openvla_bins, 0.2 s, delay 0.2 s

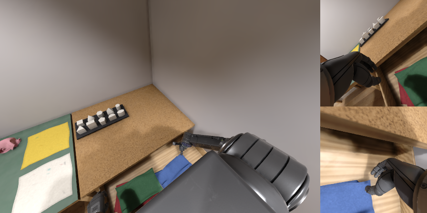R 155 334 788, -5 95 32, 11 -31 94, 33, tips 12 16 104, 18 62 106, 3 62 105, -10 63 102, -23 64 92. L -255 440 501, -9 57 81, 54 71 -44, 22, tips 12 -22 105, 18 -56 105, 3 -57 105, -11 -57 102, -23 -59 92. Base. Camera 1497, 0 -69 -72

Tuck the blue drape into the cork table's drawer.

128 132 127 128 128 128 107 128 128 128 128 128 128 128 128 128 128 128 128 128 128 128 128 128 128 128 128 128 69 128 128 128 128 128 128 128 128 128 128 128 128 128 128 128 128 128 128
